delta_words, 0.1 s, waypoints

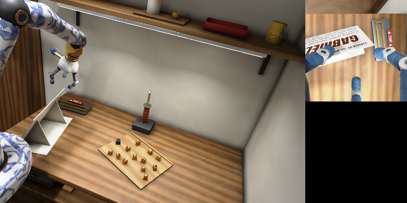R -347 538 1003, -33 92 21, 74 12 66, 70, tips 0 -49 147, 35 20 147, -35 20 147. Base. Camera 801, 8 50 86, 99 -17 0

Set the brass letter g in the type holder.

R right 41 down 32 near 27 tipnear 1 ccw 15 tipright 3 close 21t500511500i490494500m510494500 B500500500
